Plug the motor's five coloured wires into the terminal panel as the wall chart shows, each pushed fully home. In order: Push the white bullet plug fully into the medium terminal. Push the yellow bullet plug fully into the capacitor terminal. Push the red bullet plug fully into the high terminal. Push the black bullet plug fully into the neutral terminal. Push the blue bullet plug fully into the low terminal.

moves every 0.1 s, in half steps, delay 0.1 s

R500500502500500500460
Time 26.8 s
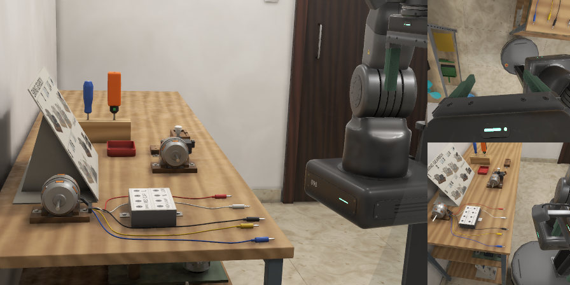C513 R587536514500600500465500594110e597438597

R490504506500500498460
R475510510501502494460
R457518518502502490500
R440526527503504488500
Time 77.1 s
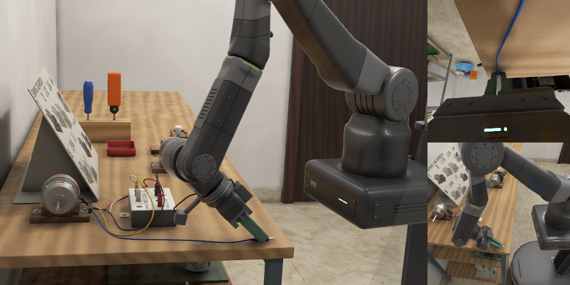C513 R531614549567573516475502597009e526482545

R482456522475496525500
R475460529475498529500
R472464532477500529500
R469468534478500532500
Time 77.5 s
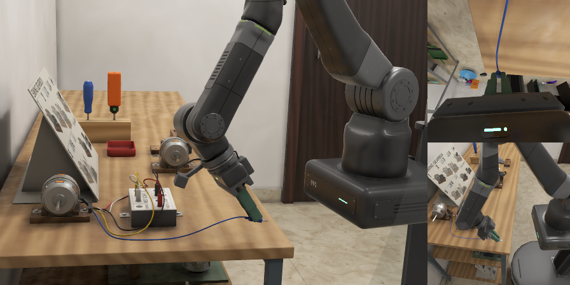C513 R527605554550586502472514595009e534467558

R465472535478500532500
R462474538480500532500
R462474540479500534500
R460476540481502535500
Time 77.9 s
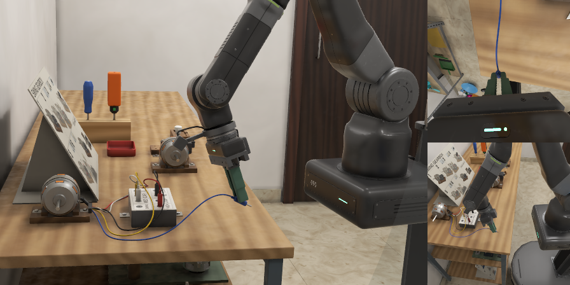C513 R519599561528595487468522592009e541457571

R457478541483502535500
R455482543483502535500
R455482543485502536500
R453484542487502536500
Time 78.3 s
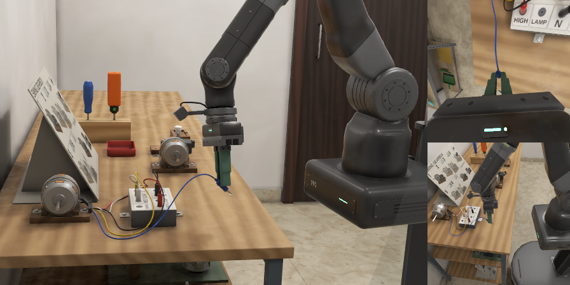C513 R509595571502596474463525589009e545452582

R453486542489502536500
R453490540492502535500
R456492537492502533500
R459494533495500530500
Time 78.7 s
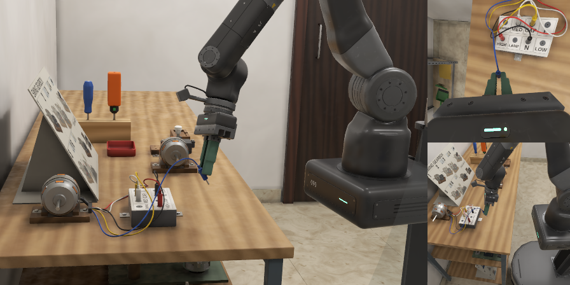C513 R498592579477591466458522588009e545451592

R461494532497500528500
R464496528498500526500
R465498527498498524500
R465500525498498524500
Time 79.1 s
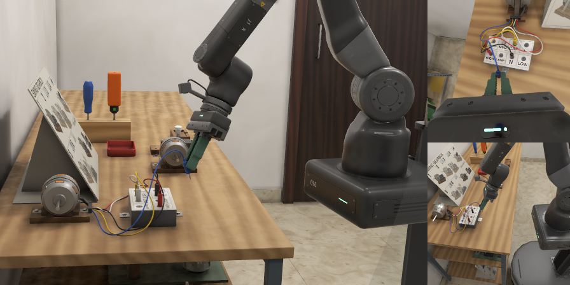C513 R490592586458584465454515588009e542453600

R465502525500498525500
R461504526502498525500
R459508525502498525500
R458518523501498521500
